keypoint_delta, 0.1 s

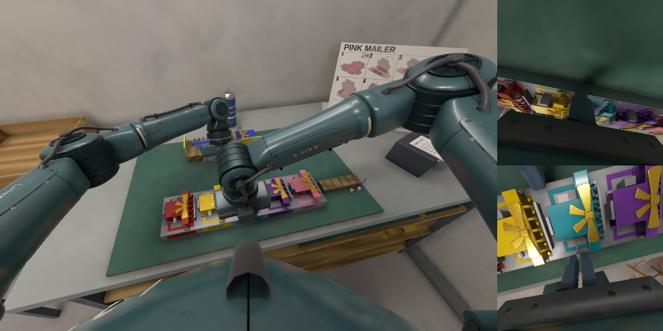R -7 425 231, 7 99 10, 97 -9 22, 8. L -64 433 351, 13 85 -51, 97 -1 23, 0. Base. Head 0 46. Camera 1310, 0 72 70, 100 0 0

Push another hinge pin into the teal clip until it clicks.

R500500502508499502492501498 L500512497500500500500500500 B500500500 E500500
